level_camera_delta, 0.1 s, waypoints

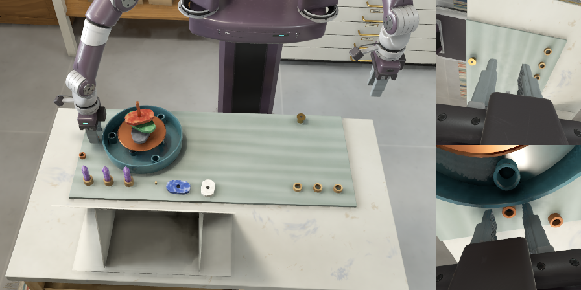R -363 1190 969, 0 100 0, -3 0 -100, 38. L 441 940 941, 0 100 1, -2 1 -100, 31. Base. Camera 1972, 1 79 62, 100 -2 0

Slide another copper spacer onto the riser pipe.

R500509500500500500500 L501500500500500500500
